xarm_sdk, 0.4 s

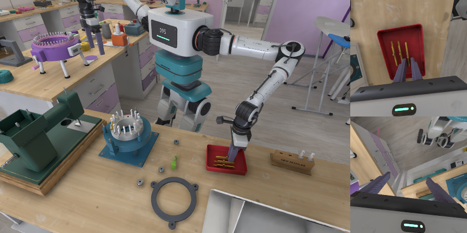R 375 -333 303, 0 0 -100, 0 100 0, 128. L 207 547 25, 0 0 -100, -77 -64 0, 16. Base. Camera 744 759 685, -52 -57 -64, -75 66 2
right.set_servo_cartesian([375.2, -332.5, 303.0, 180.0, 0.0, -180.0])
right.set_gripper_position(850)
left.set_servo_cartesian([206.6, 546.6, 25.5, -180.0, -0.1, -50.3])
left.set_gripper_position(106)
base.move(0.0, 0.0, 0.0)

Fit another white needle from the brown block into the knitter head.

right.set_servo_cartesian([375.2, -332.5, 302.9, 180.0, 0.0, -180.0])
left.set_servo_cartesian([205.8, 548.0, 56.9, -180.0, -0.1, -50.3])
